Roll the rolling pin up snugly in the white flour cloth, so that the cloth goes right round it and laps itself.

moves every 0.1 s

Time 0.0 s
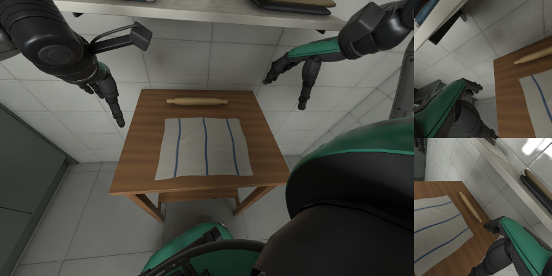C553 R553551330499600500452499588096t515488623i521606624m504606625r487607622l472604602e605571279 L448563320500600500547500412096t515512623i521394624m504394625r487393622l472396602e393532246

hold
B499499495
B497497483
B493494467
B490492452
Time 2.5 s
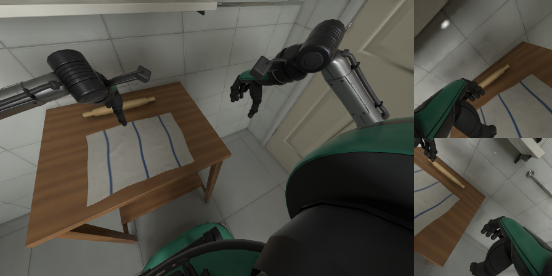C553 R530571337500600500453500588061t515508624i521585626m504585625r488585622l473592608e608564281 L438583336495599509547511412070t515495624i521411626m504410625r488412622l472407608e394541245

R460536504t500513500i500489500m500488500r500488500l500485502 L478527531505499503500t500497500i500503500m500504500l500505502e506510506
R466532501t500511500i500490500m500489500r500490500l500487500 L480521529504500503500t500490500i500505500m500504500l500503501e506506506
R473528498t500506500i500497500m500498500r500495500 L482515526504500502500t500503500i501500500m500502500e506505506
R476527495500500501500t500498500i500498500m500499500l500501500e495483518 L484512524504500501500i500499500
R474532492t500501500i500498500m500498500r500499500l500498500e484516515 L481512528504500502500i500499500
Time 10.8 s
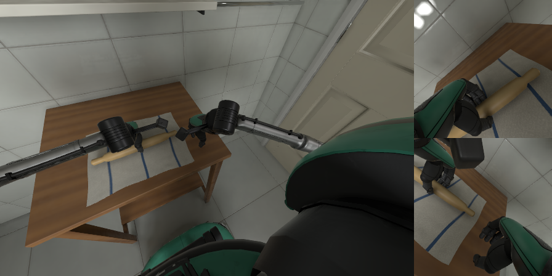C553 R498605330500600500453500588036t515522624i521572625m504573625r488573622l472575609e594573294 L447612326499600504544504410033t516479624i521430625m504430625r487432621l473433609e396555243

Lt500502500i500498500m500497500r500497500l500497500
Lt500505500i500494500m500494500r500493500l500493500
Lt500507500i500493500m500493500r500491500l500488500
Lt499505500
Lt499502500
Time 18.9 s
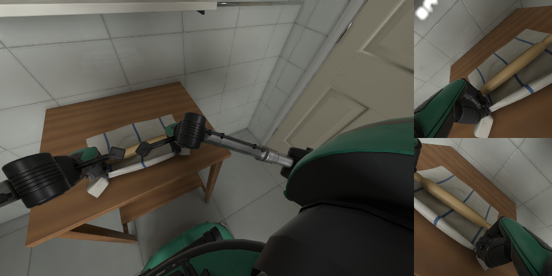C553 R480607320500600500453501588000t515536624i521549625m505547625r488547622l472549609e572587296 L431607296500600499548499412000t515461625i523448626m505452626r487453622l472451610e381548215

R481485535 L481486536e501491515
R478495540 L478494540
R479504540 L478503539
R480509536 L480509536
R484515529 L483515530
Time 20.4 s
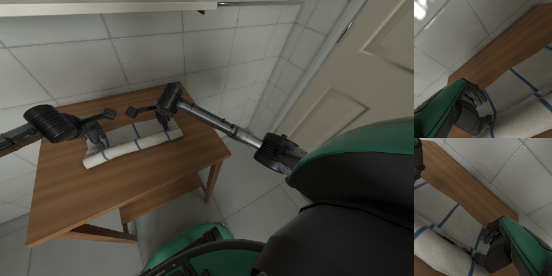C553 R463609352500600500453500588029t515524624i521568625m504568625r487569622l472569610e554584304 L414609327500600500548500412030t515476624i521431626m504432625r488434622l472431609e386549229

R500479499 L500479499m500499500e497489500
R501485499 L501485499
hold
R500500500
L500500500
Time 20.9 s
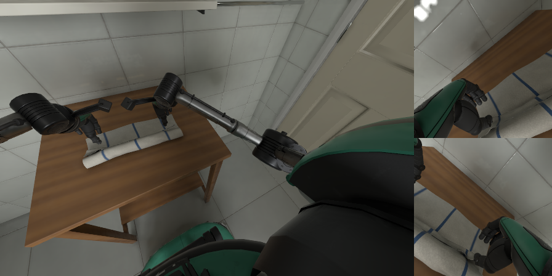C553 R463603351500600500453500588030t515524624i521569625m504569625r487570622l473571610e553583306 L414603327500600500548500412031t515476624i521430626m504431625r487430622l472428609e385546229

hold
Lt515495500i500490501m500495502r500499500
Lt539475492i502465497m500477504r499488502l499496500
Lt550455477i504443484m500443496r498465500l495483498
Lt535441462i505445476m500429480r496439486l491466491
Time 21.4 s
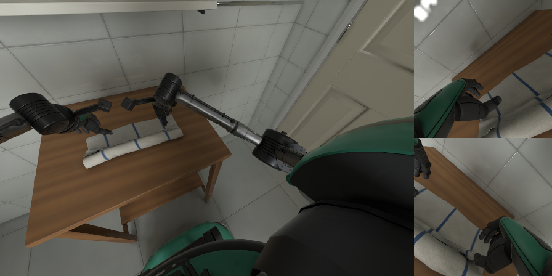C553 R463603351500600500453500588030t515524624i521569625m504569625r487570622l473571610e553583306 L414603327500600500548500412043t563445611i524384618m504389628r486406624l469417608e385546229

Lt502441455i503463476m501449479r496442477l490460481
Lt489462471m501477485r498467482l494471482
Lt487482486i501492492m501490491r499488490
Lt493495497m500493492r500495494l499492492
R503499500t500497500i500503500m500503500r500503500l500504500 L502500499501500501500r500495494
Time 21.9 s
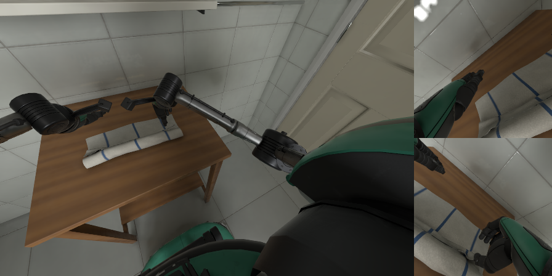C553 R463603351500600500453500588030t515524624i521569625m504569625r487570622l473571610e553583306 L414603327500600500548500412029t557397574i527357597m505348604r483358601l461379587e385546229

R516497503t500491500i500509500m500509500r500509500l500509500 L513503496506500502500m500498497
R532494505t500486500i500514500m500514500r500514500l500514500 L526507493512499503500t499500501
R541492507t500483500i500516500m500516500r501516500l500515499 L541511491515499504500t500499500
R544492507t500482500i500517500m500517500r501515500l500515497 L550513490515499505500
R545492508t500482500i500514500m500518500r500517499l500513495 L553514490516500504500t501500500e514524512
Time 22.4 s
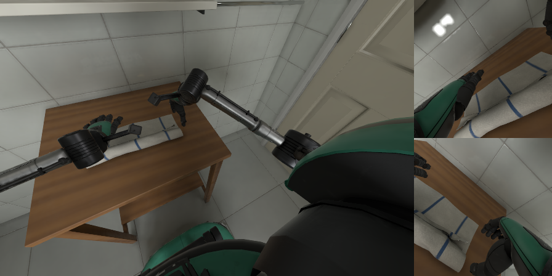C553 R479600354500600501453499588068t515505624i521589626m504588625r488589622l473591609e567581304 L430607324494598520548521415030t557396574i527357597m504347602r483355598l460377585e387554229

R544492508t501486500i500514500m500518500r500518499l500511495 L552515490516500504500e518526515
R544492507t500488499l500507496 L551518489515499504500t494498500e523529517
R543492507i500507499r500506500l499506497 L548521489514499504500t495498500e527531516
R535493506t500497499r500502500l499506497 L533524490509500503500e522525510
R524495504i500503499 L518527492t496498500e514517503
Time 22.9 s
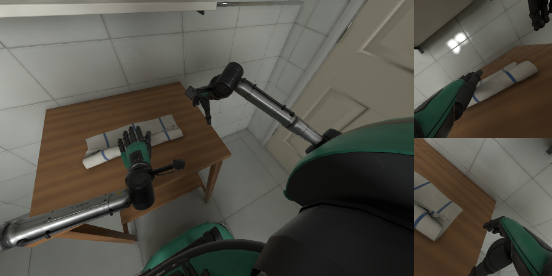C553 R503596358500600501453499588096t515488623i521605624m504606625r488607621l472603603e587574299 L454619319487589544547545424028t553395574i527357597m505347602r483355598l460377585e398568237

R512498502 L506523495501500500500t500501500e507511500
L502516496t501500500
R500500500 L500508498t506502500
Lt501500500
Lt497499500l499504504
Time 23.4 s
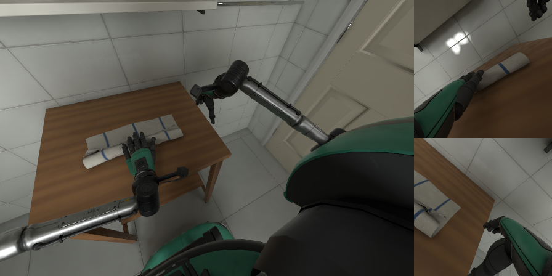C553 R505596358500600500453500588096t515488623i521606624m504606625r488607621l472605602e590572299 L456624318487588546547546425030t557396574i527357597m505347602r483355597l461374582e401572237

Lt499500500l499504505
Ll499505506
hold
Ll499505506
L498503502l499506506
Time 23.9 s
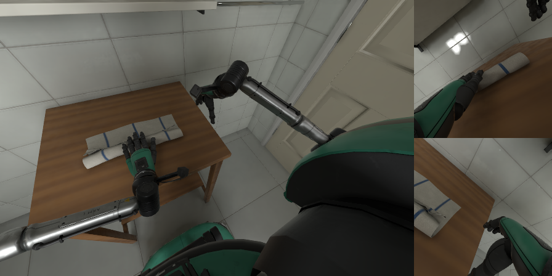C553 R505596358500600500453500588096t515488623i521606624m504606625r488607621l472605602e590572299 L456624318486588546547546425030t556396574i527357597m505347602r483355597l460375583e401572237

L496503506
L493503511l499506507
L491504514l498506506
L489504518l499507508
L487503521l499508509
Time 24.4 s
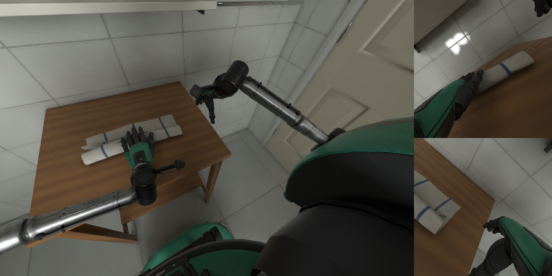C553 R505596358500600500453500588096t515488623i521606624m504606625r488607621l472605602e590572299 L452624325486588546546547424030t556396574i527357597m505347602r483355597l460375583e401571238

L485503524l499508509
R500500500 L484503527l499508508
L483504528
L482504530l499505505
L481504531l499503503
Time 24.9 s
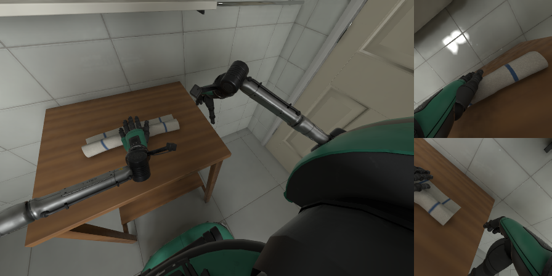C553 R505596358500600500453500588096t515488623i521606624m504606625r488607621l472605602e590572299 L444624340487588545546546424029t556396573i527357597m505347602r483355597l460382590e403569241

L479504532t499500501l499500500
L479503533l499499499
L479502533l500497497
L479504533t498500501l501496496
L479504532l501496496
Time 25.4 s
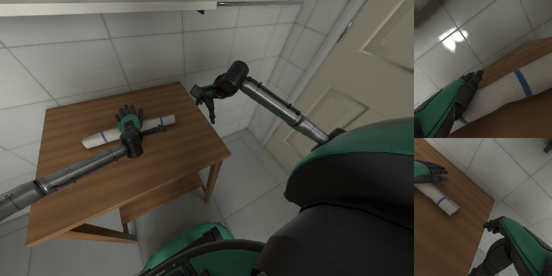C553 R505596358500600500453500588096t515488623i521606624m504606625r488607621l472605602e590572299 L436624356488589545547545424030t556396574i527357597m505347602r483355597l459380588e407568247

L481503530
L482504527
L485503521
L488503516
L491503510
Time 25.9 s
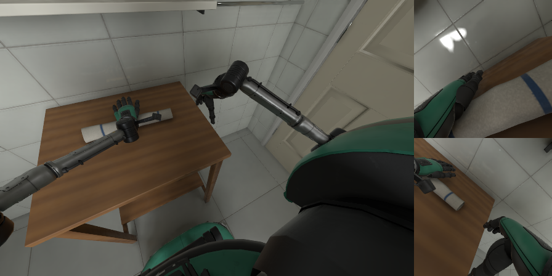C553 R505596358500600500453500588096t515488623i521606624m504606625r488607621l472605602e590572299 L429624369488589544547544424029t555396574i527357597m505347602r483355597l460377586e413567254

L494503506
hold
hold
L500499500500500500500t501500500
L499496500
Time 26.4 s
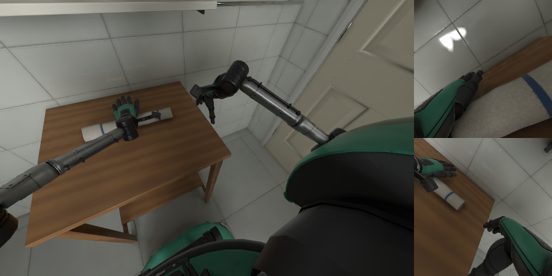C553 R505596358500600500453500588096t515488623i521606624m504606625r488607621l472605602e590572299 L428624370488589543548543423030t555396575i527357597m505347602r483355597l460377586e415566254

L498490499
L498474494502500501500
L498462486
L498468472e468488479
L497482458e466492471
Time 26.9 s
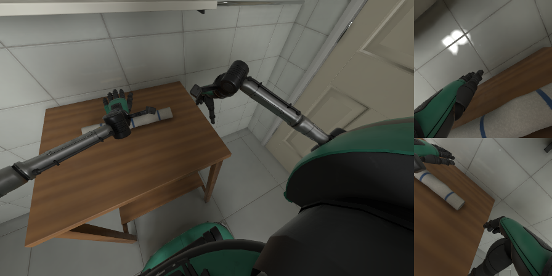C553 R505596358500600500453500588096t515488623i521606624m504606625r488607621l472605602e590572298 L427611362487588545547546424030t556396575i527357597m505347602r483355597l460377586e405562249

L496490451e468496465
L496492449e471497463
L497492449e474496463
L497493449e477495463
L497493450e479493462
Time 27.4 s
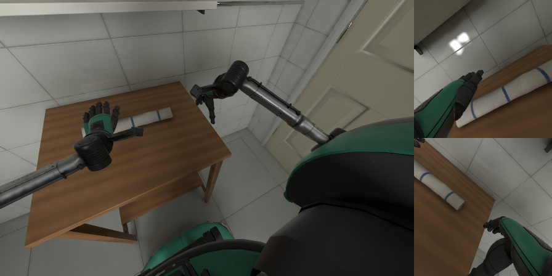C553 R505596358500600500453500588096t515488623i521606624m504606625r488607621l472605602e590572298 L425606335487588545547546425030t556396575i527357597m505347602r483355597l460377586e390560230

L497493450e482492462
L497492449e484491460
L497493450e486490460
L497494456
L497494463
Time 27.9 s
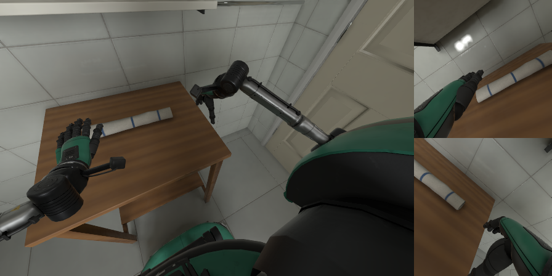C553 R505596358500600500453500588096t515488623i521606624m504606625r488607621l472605602e590572299 L423602310487588545547546425030t556396575i527357597m505347602r483355597l460377586e382556210

L498496471
L499498479
L500498489
L500499497
hold
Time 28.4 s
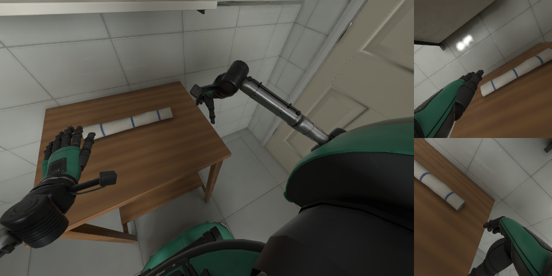C553 R505596358500600500453500588096t515488623i521606624m504606625r488607621l472605602e590572299 L422601303487588545547545424030t556396575i527357597m505347602r483355597l460377586e381554201

hold
L500500500
hold
hold
hold
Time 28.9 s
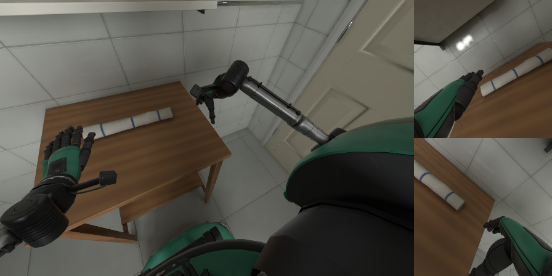C553 R505596358500600500453500588096t515488623i521606624m504606625r488607621l472605602e590572299 L422601303487588545547545424030t556396575i527357597m505347602r483355597l460377586e381554202

hold
hold
hold
hold
hold
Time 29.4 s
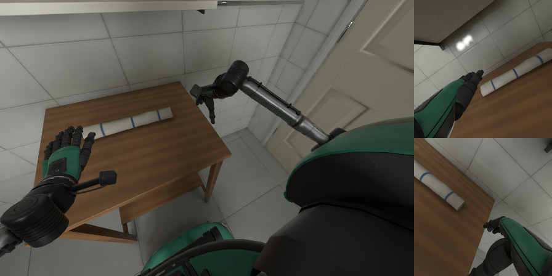C553 R505596358500600500453500588096t515488623i521606624m504606625r488607621l472605602e590572298 L422601303487588545547545424030t556396575i527357597m505347602r483355597l460377586e381554202

done
